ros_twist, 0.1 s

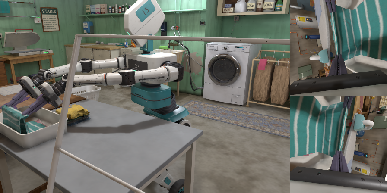R 854 -175 144, 83 27 -48, 47 10 88, 2. L 817 18 145, 88 3 -48, -48 -11 -87, 2. Base. Camera 1004 1193 553, -58 -76 -30, -79 61 -1

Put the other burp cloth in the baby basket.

right_twist: {linear: {x: -0.048, y: -0.011, z: -0.047}, angular: {x: -0.06, y: 0.29, z: 0.00}}
right_gripper: {position: 0.002}
left_twist: {linear: {x: -0.049, y: -0.012, z: -0.051}, angular: {x: -0.04, y: 0.27, z: 0.00}}
left_gripper: {position: 0.002}
cmd_vel: {linear: {x: 0.000, y: 0.000}, angular: {z: 0.00}}
